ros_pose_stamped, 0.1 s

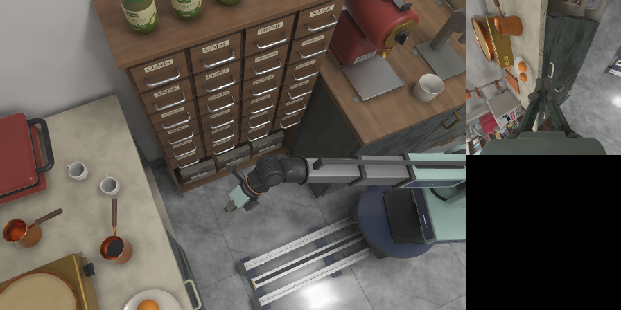R 931 148 164, 62 37 -69, -60 -36 -72, 0. Base. Camera 912 421 1282, -2 -39 -92, -100 4 0
pose: {position: {x: 0.9310, y: 0.1480, z: 0.1642}, orientation: {x: -0.800, y: 0.455, z: -0.193, w: 0.340}}
gripper: {position: 0.0000}
base: {forward: 0.0000, left: 0.0000, turn_left: 0.000}

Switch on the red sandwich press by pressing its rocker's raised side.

pose: {position: {x: 0.9304, y: 0.1482, z: 0.1643}, orientation: {x: -0.800, y: 0.455, z: -0.194, w: 0.340}}
gripper: {position: 0.0001}
base: {forward: 0.0606, left: 0.0244, turn_left: -0.055}
